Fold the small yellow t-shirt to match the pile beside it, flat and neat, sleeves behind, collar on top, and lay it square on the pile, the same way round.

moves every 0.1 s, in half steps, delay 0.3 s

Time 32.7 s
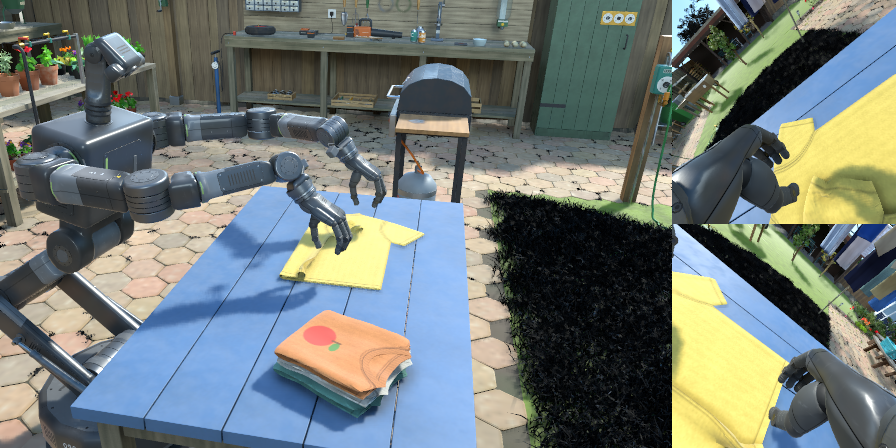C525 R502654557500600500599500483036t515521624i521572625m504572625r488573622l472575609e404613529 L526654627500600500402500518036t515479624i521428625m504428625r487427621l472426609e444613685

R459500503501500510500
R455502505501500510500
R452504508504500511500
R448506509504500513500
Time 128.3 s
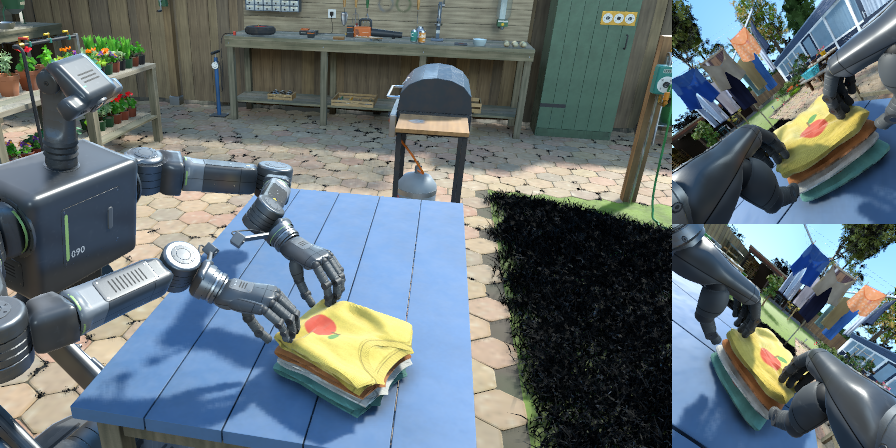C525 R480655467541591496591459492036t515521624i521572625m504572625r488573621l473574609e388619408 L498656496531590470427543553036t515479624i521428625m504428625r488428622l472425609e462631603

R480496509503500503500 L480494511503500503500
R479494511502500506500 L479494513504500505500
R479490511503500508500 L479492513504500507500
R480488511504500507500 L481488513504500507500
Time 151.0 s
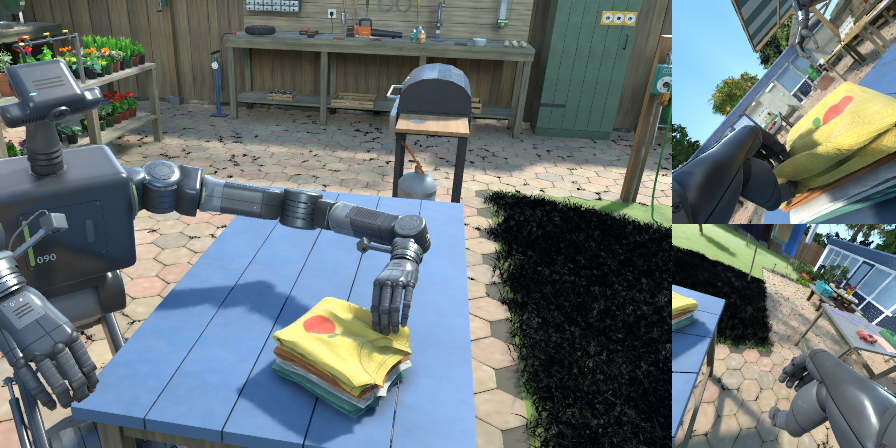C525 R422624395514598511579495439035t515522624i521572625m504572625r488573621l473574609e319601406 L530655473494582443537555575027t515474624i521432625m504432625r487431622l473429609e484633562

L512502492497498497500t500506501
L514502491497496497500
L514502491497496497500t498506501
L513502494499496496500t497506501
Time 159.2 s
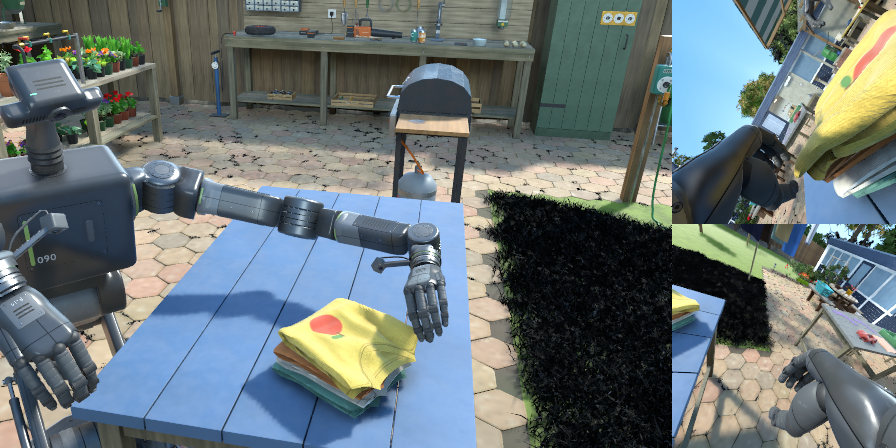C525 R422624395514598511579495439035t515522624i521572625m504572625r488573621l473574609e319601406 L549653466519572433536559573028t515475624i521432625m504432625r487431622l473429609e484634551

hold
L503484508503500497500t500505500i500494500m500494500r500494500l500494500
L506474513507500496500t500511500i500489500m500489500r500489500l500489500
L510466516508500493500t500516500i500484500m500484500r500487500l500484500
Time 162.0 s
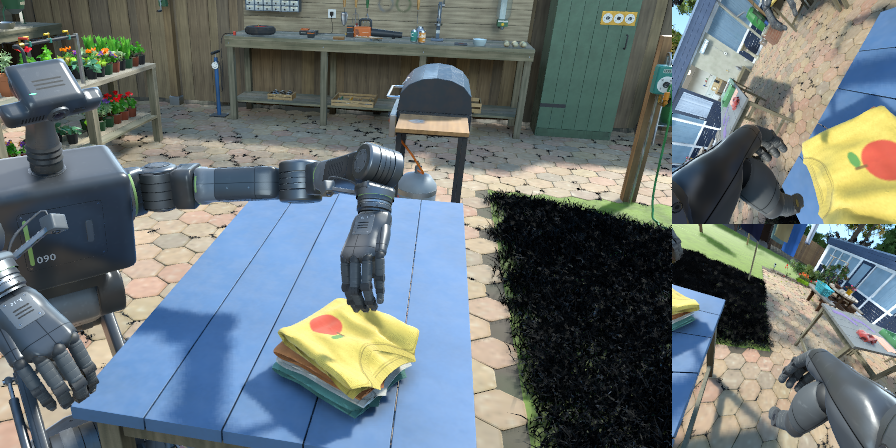C525 R422624395514598511579495439035t515522624i521572625m504572625r488573621l473574609e319601406 L520626456525596487546500589062t515492624i521415625m504415625r487414622l473413610e485608543

L491502492503500501500t500501500i500499500m500499500r500499500l500498499
L485506482505502503500
L481512475507504502500
L480514473507504502500l499497499e494492468
L478518472509504501500l499497499
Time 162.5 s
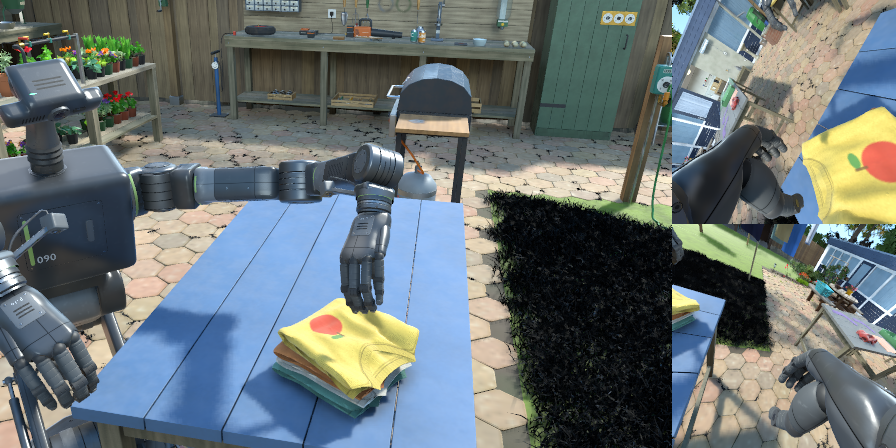C525 R422624395514598511579495439035t515522624i521572625m504572625r488573621l473574609e319601406 L519627455524596488546499589063t515492624i521414625m504414625r487414622l473414610e485608542

L475518470509504501500
L476524472510504503500
L478528472510506503500l499497499
L480530473511506502500
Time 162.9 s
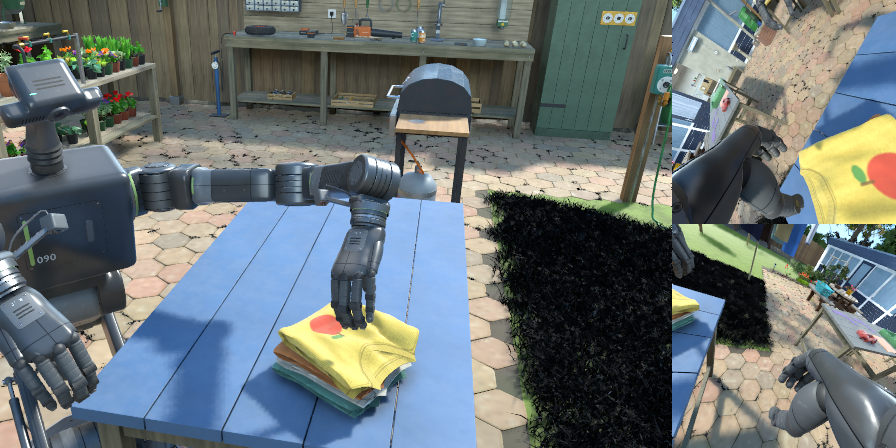C525 R422624395514598511579495439035t515522624i521572625m504572625r488573621l473574609e319601406 L516631449523597493549495587064t515493624i521414625m504414625r487413622l473415610e483607536

L481532475511506502500
L482532479511506502500l500497499
L486534484511506502500
L490534489511506502500
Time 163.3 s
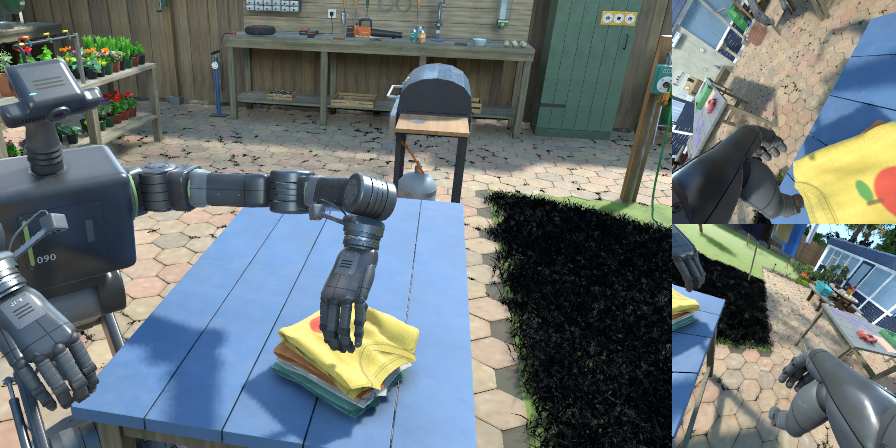C525 R422624395514598511579495439035t515522624i521572625m504572625r488573621l473574609e319601406 L512637444520598500553490584064t515493624i521414625m504414625r487413622l473416610e481608528

L494534494510506503500l499497499
L495534497507504502500
L498532501505502503500l499495499
L499530503503502501500
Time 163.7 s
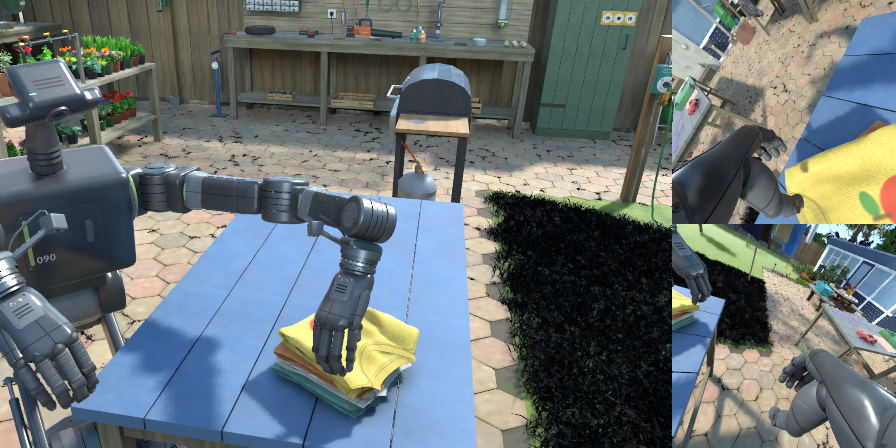C525 R422624395514598511579495439035t515522624i521572625m504572625r488573621l473574609e319601406 L509645440518598507557484581064t515493624i521414625m504414625r487413622l474416610e478610519

L499528503501502502500l499497499
L499524503l499497499
L499518503
L497510503500502500500
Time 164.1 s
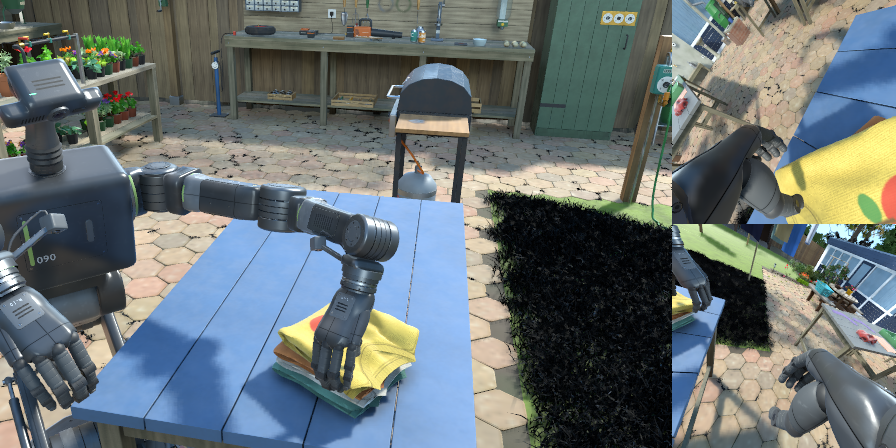C525 R422624395514598511579495439035t515522624i521572625m504572625r488573621l473574609e319601406 L509652440516598510559482579064t515493624i521414625m504414625r487413622l473413610e477612516

hold
Ll499497499
hold
hold
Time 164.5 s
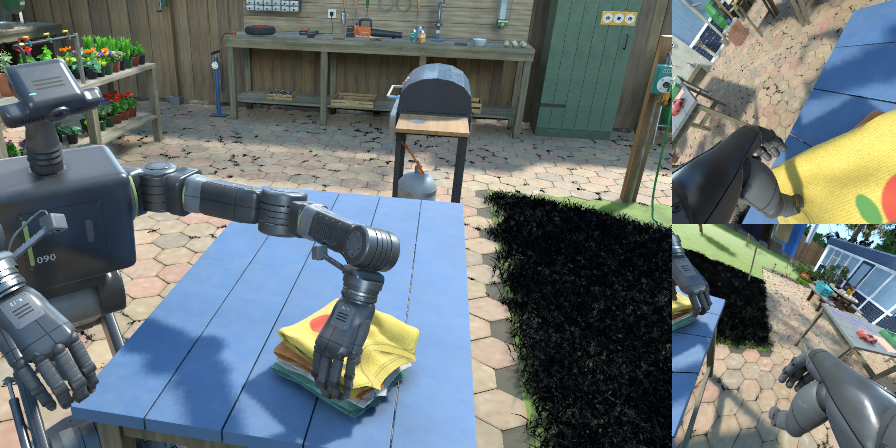C525 R422624395514598511579495439035t515522624i521572625m504572625r488573621l473574609e319601406 L509656440516598510560483578064t515493624i521414625m504414625r487413622l473413610e477615516

L499496503502500499500t500494500i500506500m500506500r500505500l500502499
L499496504t500489500i500511500m500511500r500511500l500508499
L500496506501500497500t500488500i500512500m500512500r500512500l500509499
L501498508501500497500t500489500i500512500m500512500r500512500l500510500
L503498508t500490500i500512500m500513500r500512500l500512500
L502498506502498499500t500490500i500505500m500506500r500507500l500512500
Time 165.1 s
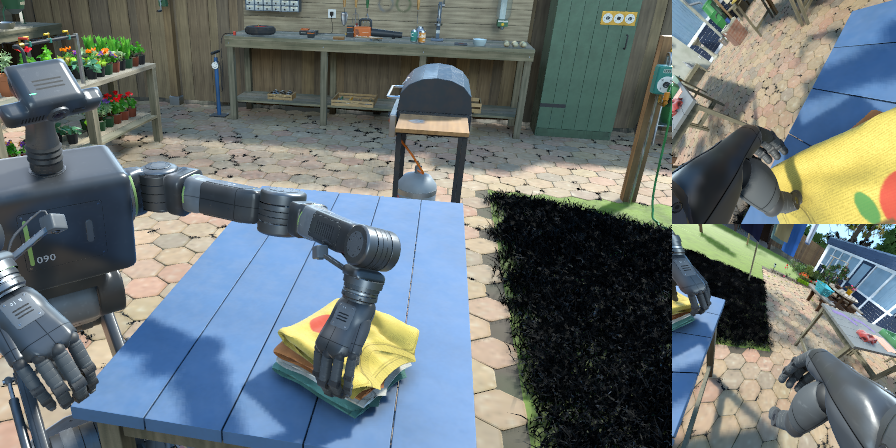C525 R422624395514598511579495439035t515522624i521572625m504572625r488573621l473574609e319601406 L510656441516598511560482578049t515486625i521422625m504421626r487421622l473419609e477615516

L500496506504498499500t500492500i500506500m500506500r500506500l500505500
L500496506503500497500t501486496i500509498m500505498r500508500l500506500
L500498506t503472489i499519494m501511496r500509500l500507500
L503498508501500497500t503470487i499519493m501511496r500507500l500508500
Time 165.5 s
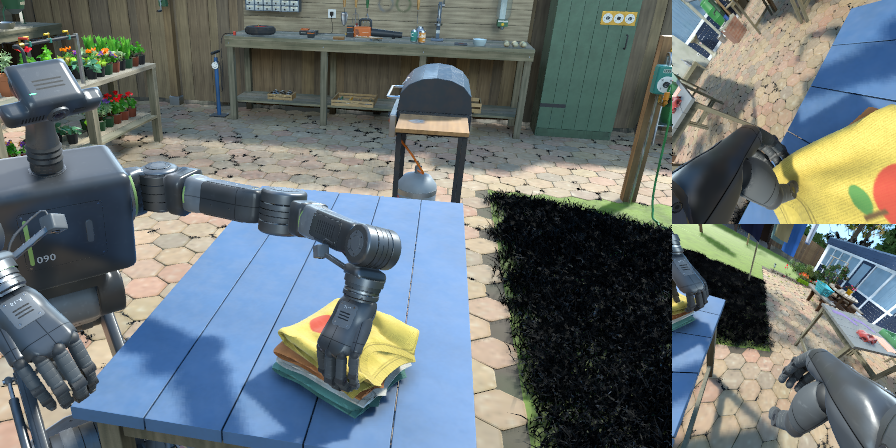C525 R422624395514598511579495439035t515522624i521572625m504572625r488573621l473574609e319601406 L511656442517598512559480578026t515474625i521433626m504434626r487433622l473432609e477614516

L503498508502500499500t502483493i500511496m500506498
L503496508504500499500t501490497i500508498m500503500r500503500l500503500
L500498506t501495499i500506499r500503500l500503500
L500498506501500497500t500498500i500505500m500502501r500503500l500503500
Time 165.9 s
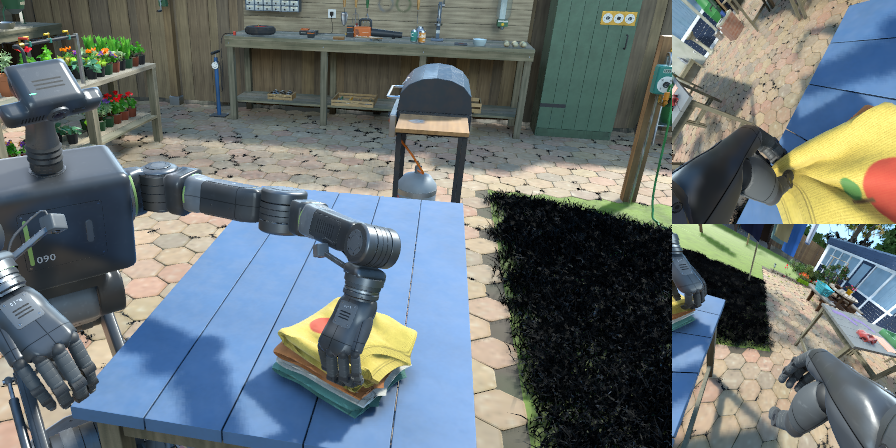C525 R422624395514598511579495439035t515522624i521572625m504572625r488573621l473574609e319601406 L511656443518597514559478578003t516460621i520443623m504442623r487442622l472440609e477614517

L500498506501500497500t500499500i500504499r500504499l500503500
L503496508t499500500i500503499l500503500
L503496508502500499500t499501501i500502500r501503500
L500498506502500499500t499502501i500501500
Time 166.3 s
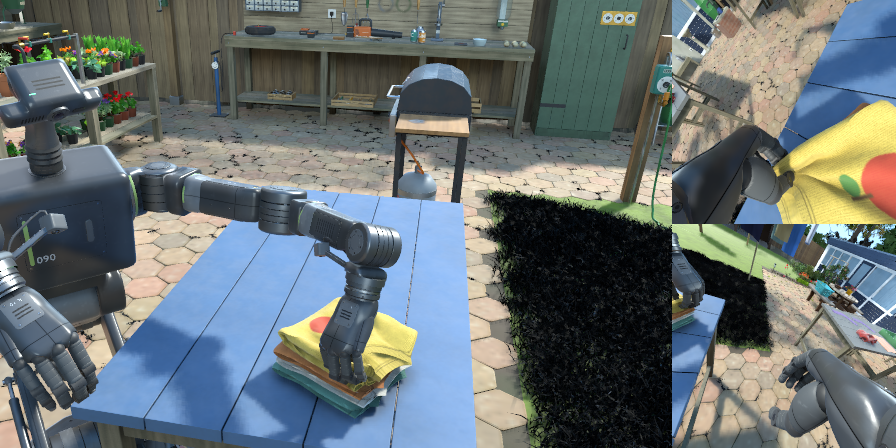C525 R422624395514598511579495439035t515522624i521572625m504572625r488573621l473574609e319601406 L512656444519597515558476578004t516462622i521443625m504443624r487445622l472443609e477614516

L499498504
Li500501500l500501500
Lt500501500r500501499
hold
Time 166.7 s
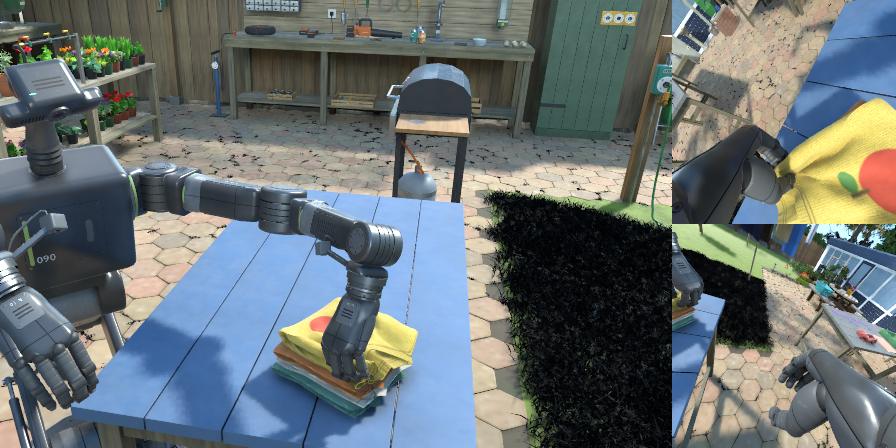C525 R422624395514598511579495439035t515522624i521572625m504572625r488573621l473574609e319601406 L513656445520597516558475577006t515465624i521444625m504443625r488448622l472446609e477614516

hold
Lm500501501
hold
L497498503t500501500
Lt500500501r500501500l500501500
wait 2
Lt500499500i500501500m500501500r500501500l500501500
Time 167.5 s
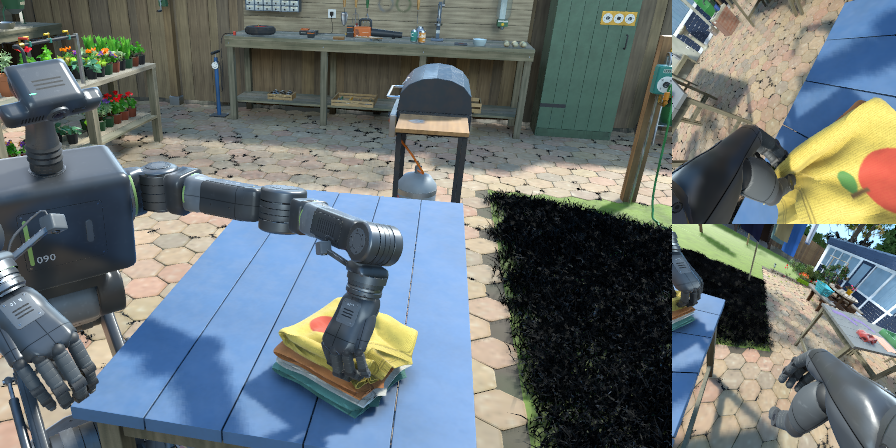C525 R422624395514598511579495439035t515522624i521572625m504572625r488573621l473574609e319601406 L513656445520597517558475577007t515467624i521444625m504444626r488449621l472447609e477613516

Li500502500r500502500
Lt500498500
L497498503503500497500t500499500i500501500m500500499r500499500l500499500
L497496503510500492500t500503500i500494500m500494500r499491501l500493501
L496496501514500491500t500508500i500489500m500488500r500487500l500485500
L496494501514500491500t500509500i500488500m500487500r500483500l500483500
L498494501513502489500i500491500r500489499
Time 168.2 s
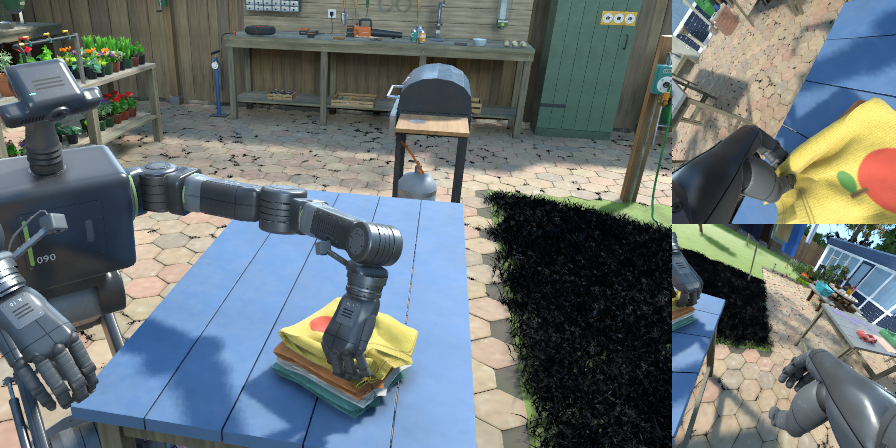C525 R422624395514598511579495439035t515522624i521572625m504572625r488573621l473574609e319601406 L513656445521596517558474577006t515466625i521445626m504445626r488450622l472448609e477613517

L498494501515502489500i500496500r500493500l501493500
L496494501515500489500m500499500r500497500
L494494502514500491500
L497494503514500491500
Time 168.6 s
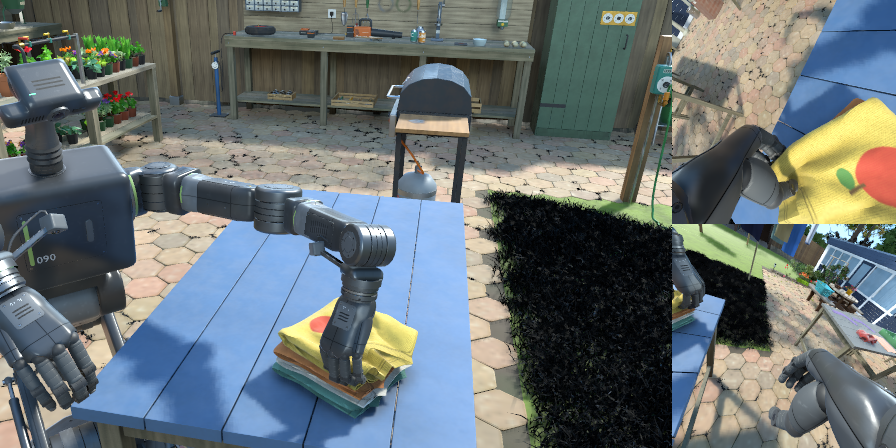C525 R422624395514598511579495439035t515522624i521572625m504572625r488573621l473574609e319601406 L513655446527593527556462574027t515474625i521433626m504432625r487434622l472431610e475611512

L496494501513502489500
L497494503511500490500
L497496503
L497498503502500499500
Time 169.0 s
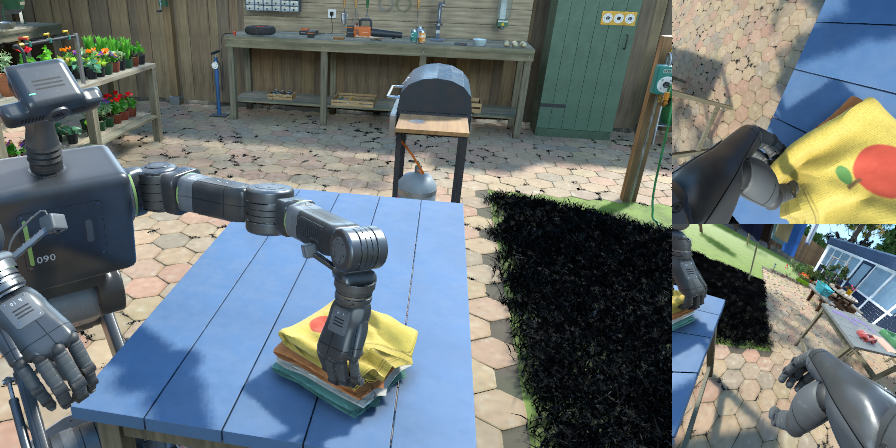C525 R422624395514598511579495439035t515522624i521572625m504572625r488573621l473574609e319601406 L513654446533587536554451569030t515476625i521431625m504431625r487431622l473428610e471609507

hold
hold
hold
hold
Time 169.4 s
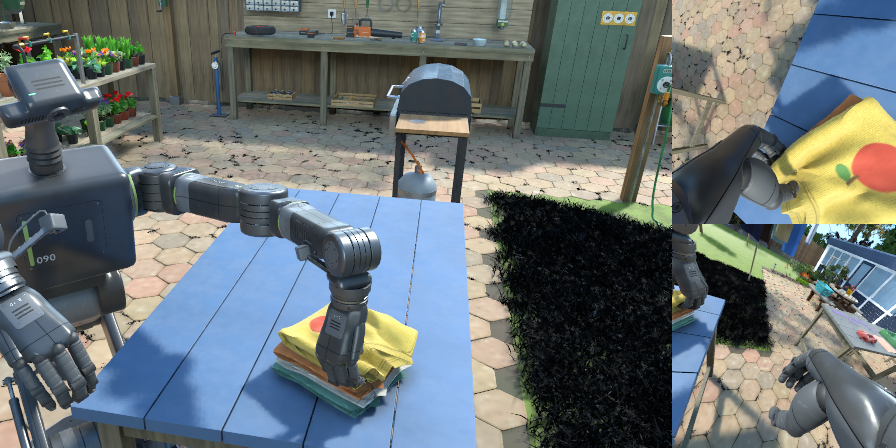C525 R421624395514598511579495439035t515522624i521572625m504572625r488573621l473574609e319601406 L513654446537584541552445566030t515476625i521431625m504431625r487431622l473428610e469609504

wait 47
L492498496
L487498487497502499500
L484498484497502497500
L482498485497502497500
L482498485497502499500
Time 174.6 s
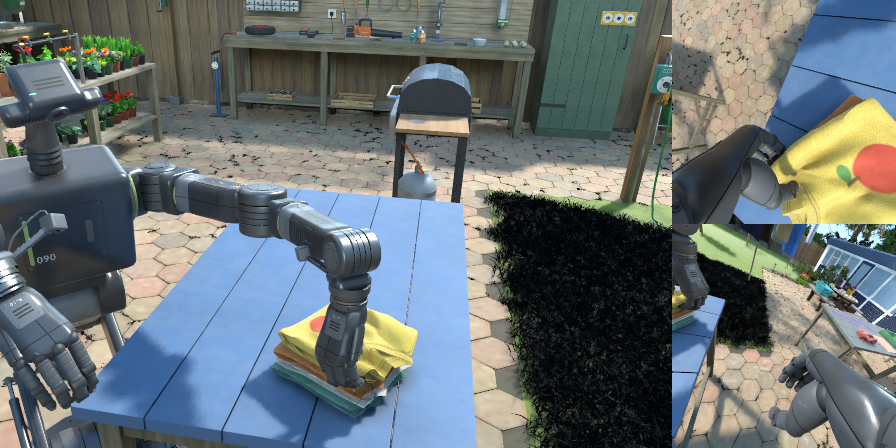C525 R422624395514598511579495439035t515522624i521572625m504572625r488573621l473574609e319601406 L512654445537584540552446566030t515476625i521431625m504431625r487431622l473428610e469609503

L484498484497502499500e487494487
L484500484497502497500
L485496486497502497500
L487488494494500500500
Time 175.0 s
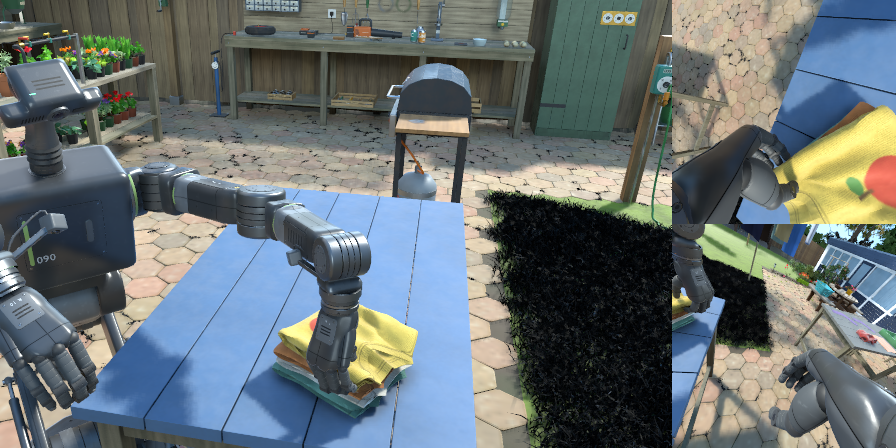C525 R422624395514598511579495439035t515522624i521572625m504572625r488573621l473574609e319601406 L510654441539584538552446566030t515476625i521431625m504431625r487431622l473428610e468609503

L489476504488500502500
L491464510484498503500
L491458511480496505500
L492452509477496506500
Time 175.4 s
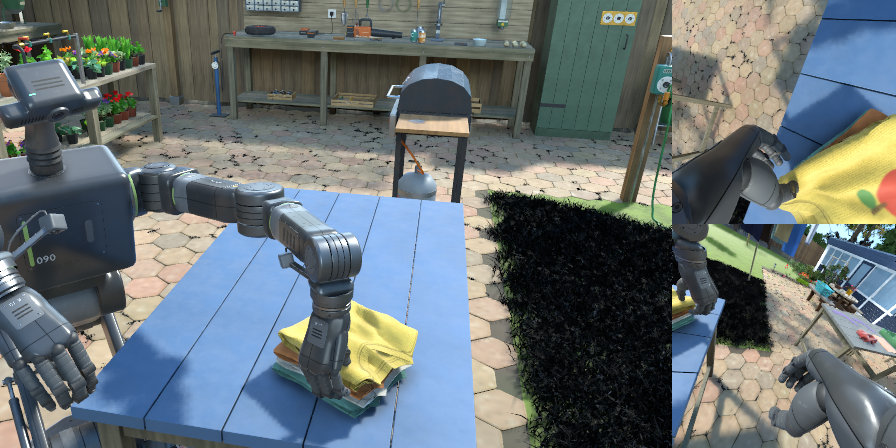C525 R421624395514598511579495439035t515522624i521572625m504572625r488573621l473574609e319601406 L507652438540585534552449568030t515476625i521431625m504431625r487431622l473428610e470607505

L495450510477496506500
L498448513477494508500
L505446520476490510500
L514448529477490512500
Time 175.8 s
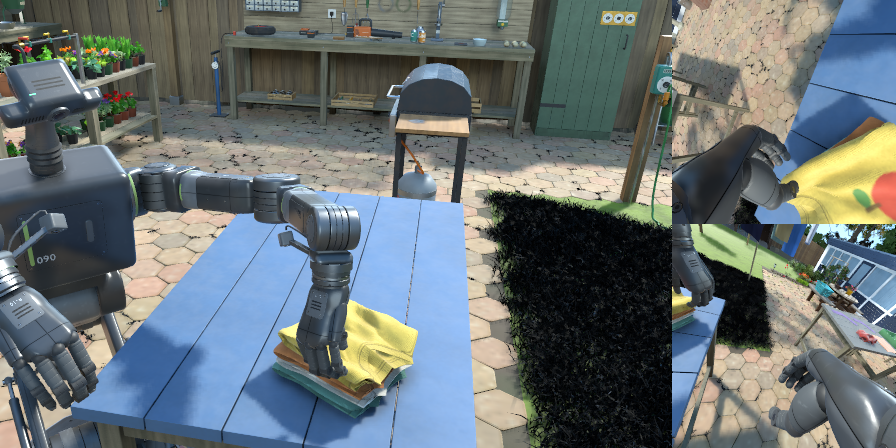C525 R422624395514598511579495439035t515522624i521572625m504572625r488573621l473574609e319601406 L506644439537590523552460576030t515476625i521431625m504431625r487431622l473428610e475606513

L521450537479490511500e518492553
L525454542482490510500
L526460544484492510500
L524466538485492507500
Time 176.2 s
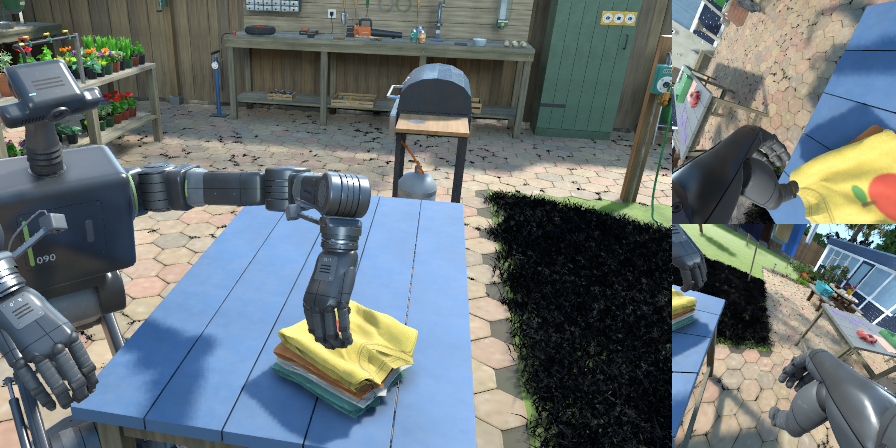C525 R422624395514598511579495439035t515522624i521572625m504572625r488573621l473574609e319601406 L508634443529595509549477584030t515476625i521431625m504431625r487431622l473428610e480605524

L519474532489494506500
L508484518
L501492508498500501500
hold
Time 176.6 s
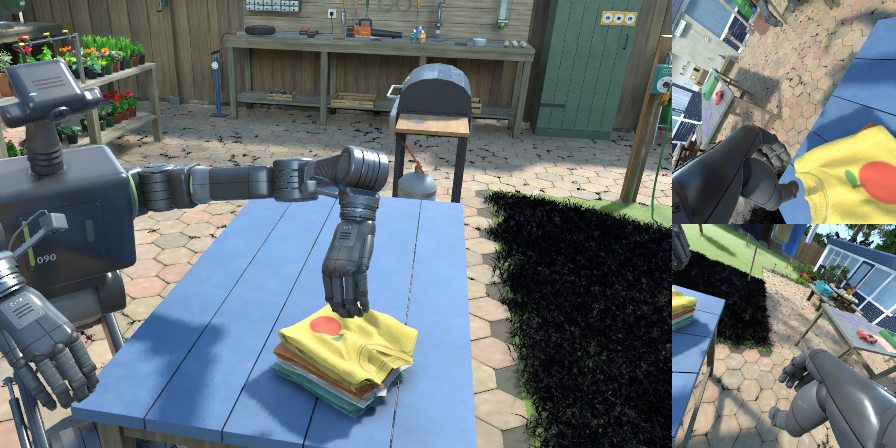C525 R422624395514598511579495439035t515522624i521572625m504572625r488573621l473574609e319601406 L513627451523597500544490589030t515476625i521431625m504431625r487431622l473428610e483604534

hold
L498498501
L497498510
L494498525501502502500
L491500543499504504500
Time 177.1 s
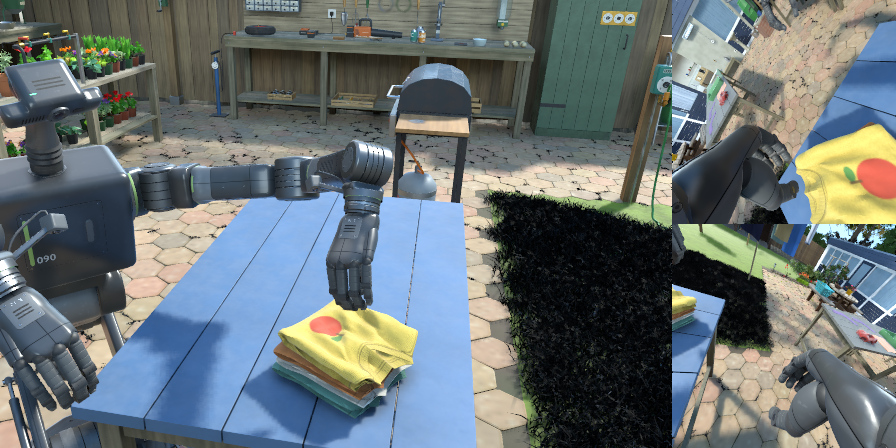C525 R422624395514598511579495439035t515522624i521572625m504572625r488573621l473574609e319601406 L514625453522597498544492589030t515476625i521431625m504431625r487431622l473428610e483604537

L489502554500506506500
L487508561501506508500
L488512563499508509500
L488518563499508509500e504516556
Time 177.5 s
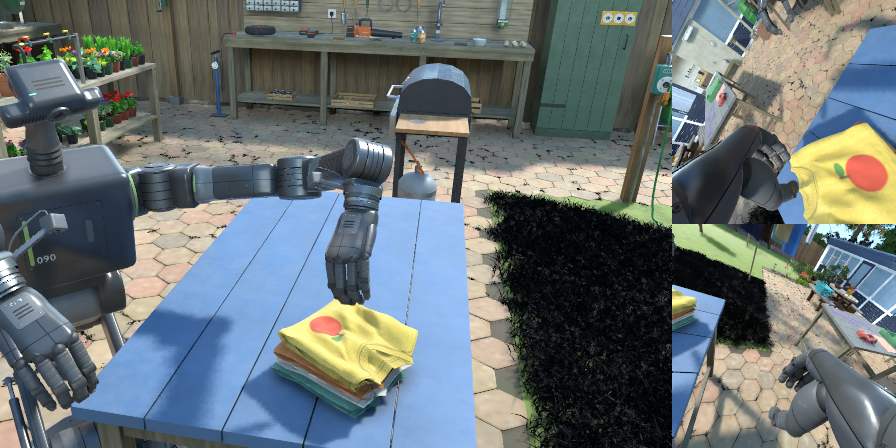C525 R422624395514598511579495439035t515522624i521572625m504572625r488573621l473574609e319601406 L513626459520598498546493588030t515476625i521431625m504431625r487431622l473428610e484606541

L487522561501508508500e500514557
L486526560501510508500
L486532553501510510500
L486534545501510510500
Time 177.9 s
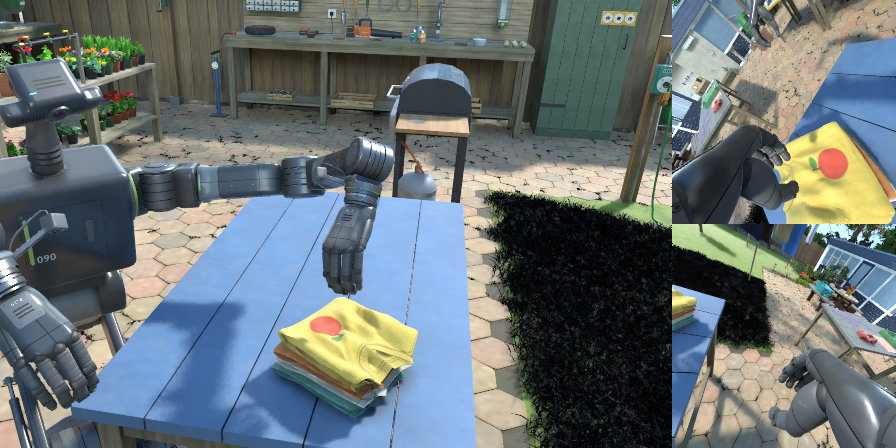C525 R422624395514598511579495439035t515522624i521572625m504572625r488573621l473574609e319601406 L510629472514599496551496586030t515476625i521431625m504431625r487431622l473428610e485610554

L487534536501508508500
L487538530502506506500
L489542525504506505500
L492542520504506505500
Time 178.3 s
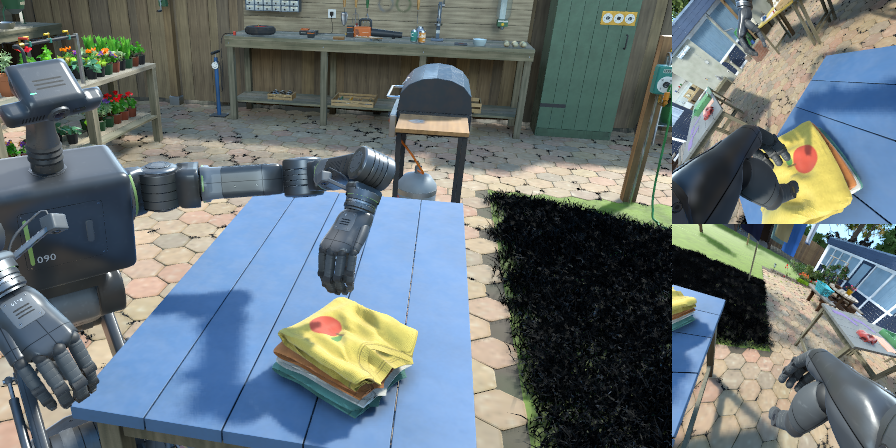C525 R422624395514598511579495439035t515522624i521572625m504572625r488573621l473574609e319601406 L507637482508600496557499582030t515476625i521431625m504431625r487431622l473428610e485613564

L494538513504506505500
L494526508
L495510504
L496500501
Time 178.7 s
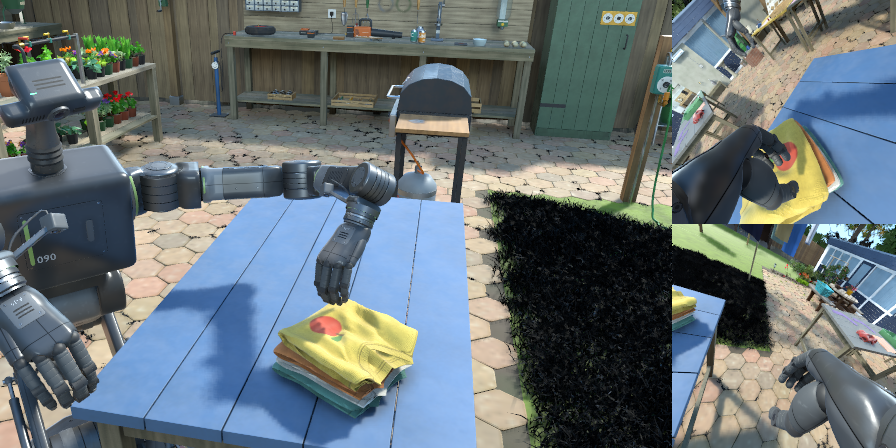C525 R422624395514598511579495439035t515522624i521572625m504572625r488573621l473574609e319601406 L506646487504600497561500579030t515476625i521431625m504431625r487431622l473428610e484617569

hold
hold
hold
hold
L497496499
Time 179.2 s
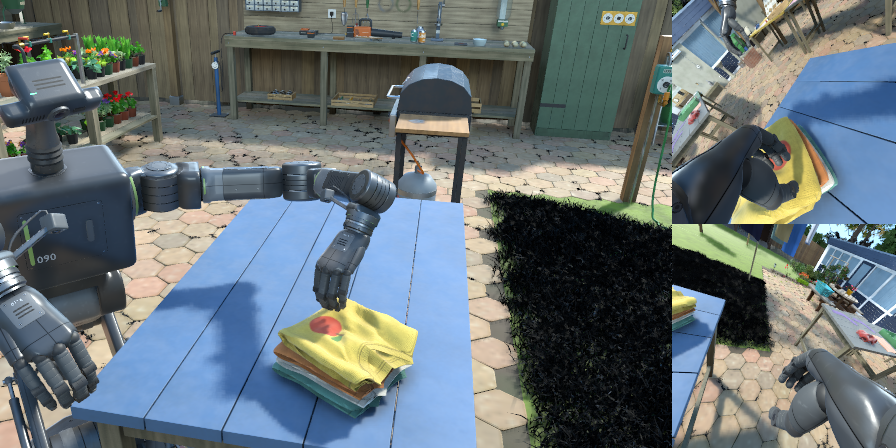C525 R422624395514598511579495439035t515522624i521572625m504572625r488573621l473574609e319601406 L505648488503600498561500579030t515476625i521431625m504431625r487431622l473428610e484618570

hold
L497496499
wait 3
L496498501
L496502501
L498506501
L498508501
